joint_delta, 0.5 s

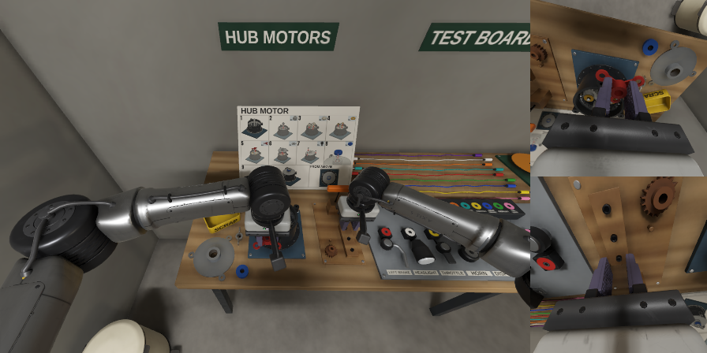R joints 82 42 -92 88 -96 82 -134, 582 -255 54, 0 0 -100, 1 100 0, 24. L joints 88 16 -88 97 88 -92 80, 492 -5 139, 0 0 -100, 1 100 0, 23. Torso joints 320. Base. Head 0 46. Camera 241 0 611, 70 0 -72, 0 -100 0

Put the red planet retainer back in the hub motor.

R500500500501500500500500 L526412520272509477360478 B500500500
